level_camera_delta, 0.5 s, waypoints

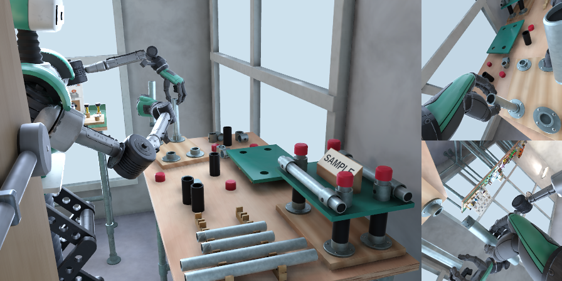R -239 359 1529, 12 2 99, -99 3 12, 18, tips 15 31 124, 21 63 125, 3 64 124, -12 64 121, -27 60 109. L -164 372 1662, -1 100 0, -93 -1 37, 21, tips 18 -29 124, 24 -65 126, 6 -64 125, -10 -40 61, -21 -40 55. Base. Camera 566, -1 32 95, 100 3 0

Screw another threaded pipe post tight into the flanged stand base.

R498500503500500500485t499524491i499486495m501492496r500497499l500500500 L483437488499488503521t499510500i500489500m500487500r500500503l500500502 B500500500
